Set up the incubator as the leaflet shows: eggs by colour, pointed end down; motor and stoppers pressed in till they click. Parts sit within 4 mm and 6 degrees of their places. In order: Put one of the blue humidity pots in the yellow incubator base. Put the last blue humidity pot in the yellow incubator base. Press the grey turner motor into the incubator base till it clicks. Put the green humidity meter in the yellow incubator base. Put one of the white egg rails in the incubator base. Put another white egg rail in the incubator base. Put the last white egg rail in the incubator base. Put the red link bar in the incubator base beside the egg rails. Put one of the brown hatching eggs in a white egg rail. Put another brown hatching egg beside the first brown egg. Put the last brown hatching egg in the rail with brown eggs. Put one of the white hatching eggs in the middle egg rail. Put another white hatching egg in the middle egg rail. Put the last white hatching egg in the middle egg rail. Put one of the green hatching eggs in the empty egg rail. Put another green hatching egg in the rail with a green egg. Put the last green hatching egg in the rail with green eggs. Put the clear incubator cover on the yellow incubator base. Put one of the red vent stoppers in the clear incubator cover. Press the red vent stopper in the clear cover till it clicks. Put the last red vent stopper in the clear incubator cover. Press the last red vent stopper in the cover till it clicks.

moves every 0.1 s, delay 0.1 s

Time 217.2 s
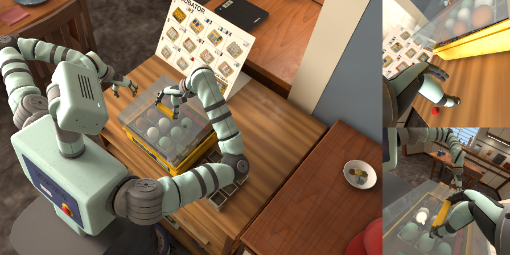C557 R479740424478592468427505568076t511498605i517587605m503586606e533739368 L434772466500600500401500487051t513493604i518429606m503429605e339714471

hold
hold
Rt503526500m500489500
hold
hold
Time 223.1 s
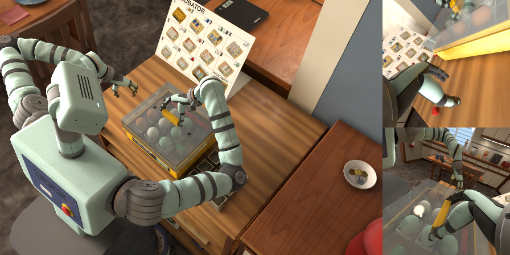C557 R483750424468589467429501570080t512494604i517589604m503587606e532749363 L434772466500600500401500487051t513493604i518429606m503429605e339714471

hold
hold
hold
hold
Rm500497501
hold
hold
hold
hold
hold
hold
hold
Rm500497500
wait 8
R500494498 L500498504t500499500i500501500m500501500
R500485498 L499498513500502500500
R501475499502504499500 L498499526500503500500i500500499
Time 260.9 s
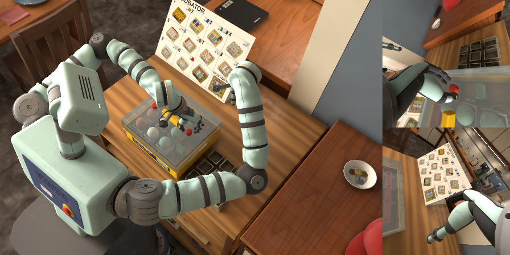C557 R535724432500600500506500600080t513490603i517589604m504589605e542724351 L498748409492600500400492497031t513482604i518439605m503439606e424701461

L496496499499500493500
hold
hold
Lt500498501i499503500m500503500
Lt500495501i499506500m500506500
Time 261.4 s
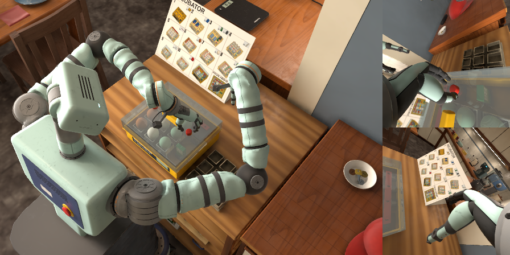C557 R535724432500600500506500600080t513490603i517589604m504589605e542724351 L498747409500600499400500497030t513482604i518440605m503439606e423702463

Lt500495500i500506500
Lt500494500i500506500m500506500
Lt500494500i500506500m500506500
Li500506500m500506500
Lt500495500i500506500m500506500
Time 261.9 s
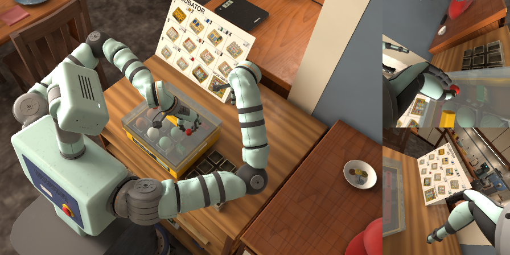C557 R535724432500600500506500600080t513490603i517589604m504589605e542724351 L497747409500600499400500497016t513476605i518447606m503447606e423702463

Lt500494500
Lt500495499i500503499m500502499
Lm500501499
L498499500
L499502500
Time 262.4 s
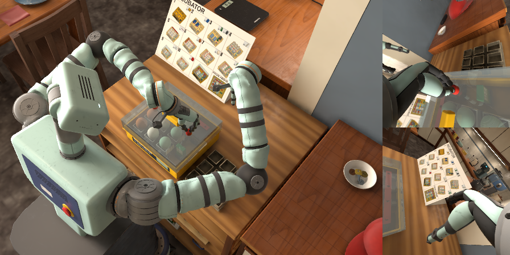C557 R535724432500600500506500600080t513490603i517589604m504589605e542724351 L498748409500600499400500497002t513468604i518454605m503453605e423702463

L499505500
L498505500
L498505500
L498506500i500499501m500500501
L498508500t500499499i500499500
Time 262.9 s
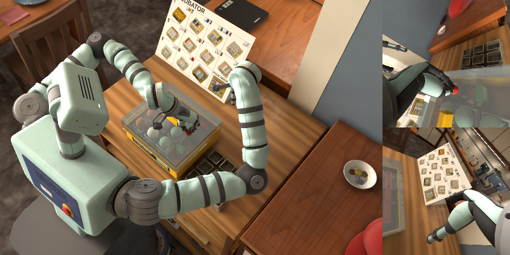C557 R535724432500600500506500600080t513490603i517589604m504589605e542724351 L498749409501600499400501497001t513468604i518455604m503454604e423703463

L498509500t500494498i500502499m500501500
L498509500t501490497i500505498m500502499
L498509500
hold
L500505501t501492497
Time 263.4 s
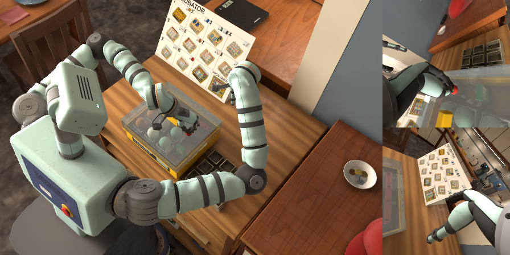C557 R534724432500600500506500600080t513490603i517589604m504589605e542724351 L497750409501600499400501497000t513467604i518456604m503455604e423704463

L501502501
L500501500
hold
hold
hold
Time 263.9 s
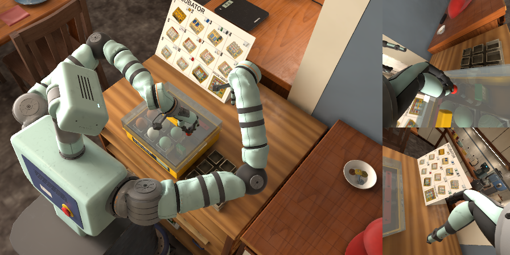C557 R535724432500600500506500600080t513490603i517589604m504589605e542724351 L497750409500600499400500497000t513466603i518458603m503456603e423703463

L500494500
L500486500
L499480500t501497499i499500500m500499501
L497479499t501503501i500496501m500496501
L497479499t500511502i500490502m500490502
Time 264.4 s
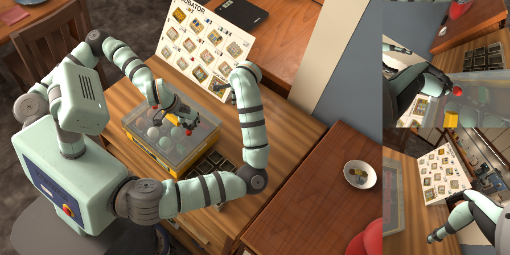C557 R535724432500600500506500600080t513490603i517589604m504589605e542724351 L498743409500600499400500497000t513465603i517455604m503455604e422699462

L497479498t500508502i500494501m500495501
L497479497t500511501i500491500m500492500
L496479497t500503500i500498500m500499500
L495480495t500507500i500493500m500494500
L494481493t500502500i500498500m500498500
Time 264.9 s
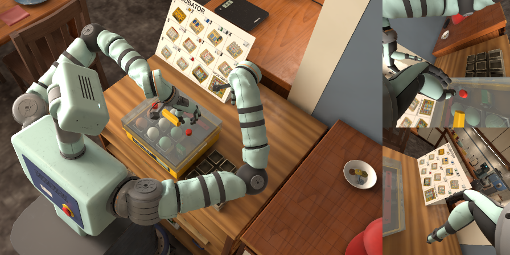C557 R535724432500600500506500600080t513490603i517589604m504589605e542724351 L496733407500600499400500497016t513475604i518446605m503446605e421693461

L492482492t500507500i500493500m500493500
L490484490t500502500i500498500m500498500
L489487488t500507500i500493500m500493500
L489489486t500502500i500498500m500498500
L488491485t500507500i500494500m500493500
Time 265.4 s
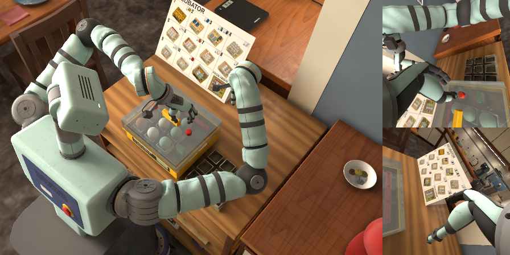C557 R535724432500600500506500600080t513490603i517589604m504589605e542724351 L492725402500600499400500497030t512482604i518439605m503439605e420686458

L487494485t500502500i500499500m500498500
L488497487t500507500i500494500m500493500
L490498489t500511500i500489500m500490500
L494498494t500511500i500489500m500490500
L497499498
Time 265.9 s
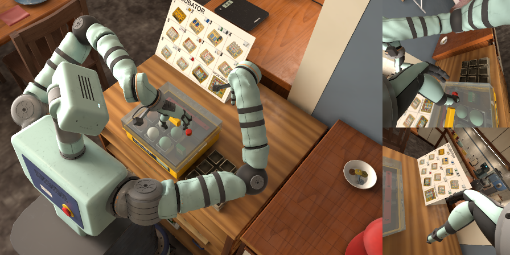C557 R535724432500600500506500600080t513490603i517589604m504589605e542724351 L487723395500600500400500497050t512491605i518429606m503429605e419680455

L498499500500499500500
hold
hold
hold
hold
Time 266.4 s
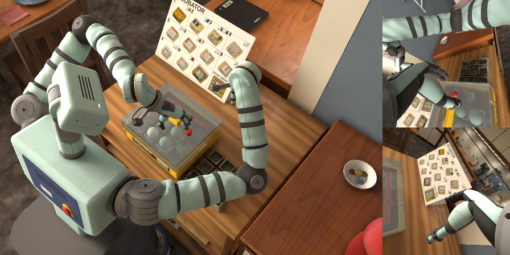C557 R535724432500600500506500600080t513490603i517589604m504589605e542724351 L487723395500600500400500496059t512497604i518425605m503425605e419680455

hold
hold
hold
hold
hold
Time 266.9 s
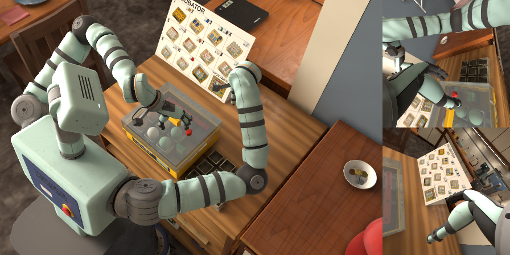C557 R535724432500600500506500600080t513490603i517589604m504589605e542724351 L487723395500600500400500496059t512497604i518425605m503425605e419680455

hold
hold
hold
hold
hold
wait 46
done
